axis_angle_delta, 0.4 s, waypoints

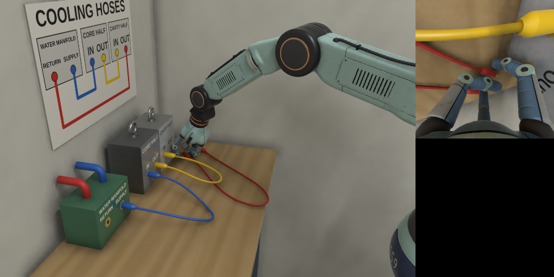R 583 -456 13, 27 -26 -92, 68 -62 38, 29, tips 0 24 116, 23 10 145, -17 6 147. Base. Camera 401 604 565, 10 -90 -41, -99 -11 0

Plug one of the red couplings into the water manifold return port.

position: -0.1 0.0 -0.3; rotation: 0.70 0.09 -0.71 0.6; gripper: 3.5; thumb: 0.0 0.0 -0.1; index: 0.0 0.0 0.0; middle: -0.6 1.1 0.6
base: 0.0 0.0 0.0
